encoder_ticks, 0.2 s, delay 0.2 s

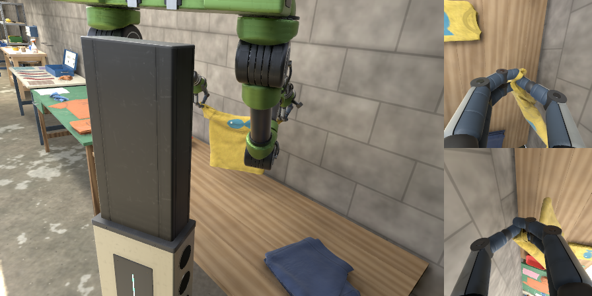R joints -4 24 107 -19 -71 -153, 702 -218 468, 41 0 -91, -84 40 -37, 0, tips 0 -4 141, 12 0 143, -12 8 145. L joints 3 24 108 21 -72 150, 699 216 466, 41 0 -91, 81 -46 36, 0, tips 0 5 142, 12 -5 144, -12 -5 144. Torso joints 836. Base. Camera -633 -384 850, 87 31 -39, 36 -93 7
2005,2319,3271,1831,1241,304,0,0,-4,141,12,0,143,-12,8,145,2085,2317,3272,2284,1228,3755,0,0,5,142,12,-5,144,-12,-5,144,836,0,0,2048

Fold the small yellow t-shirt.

2009,2343,3173,1827,1316,319,0,0,15,130,12,-12,136,-12,-12,135,2087,2346,3170,2306,1288,3703,0,0,-14,130,12,11,136,-12,9,136,836,0,0,2048
